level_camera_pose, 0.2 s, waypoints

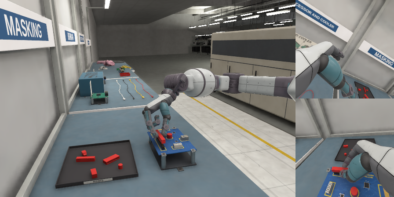R 33 336 750, 12 76 -64, -98 0 -18, 1, tips 23 43 153, 24 73 155, 9 56 79. L 247 77 249, -59 34 73, 81 26 53, 119, tips 21 13 152, 30 -130 154, 6 -130 154. Base. Camera 434, -1 26 97, 100 3 0
R508584438512576436402500482001t500500500i500500500m500500500 L562519312441534573581526553119t500500500i500500500m500500500 B500500500

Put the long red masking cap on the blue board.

R508584438512576436402500482000t501505499i501495499m500500502
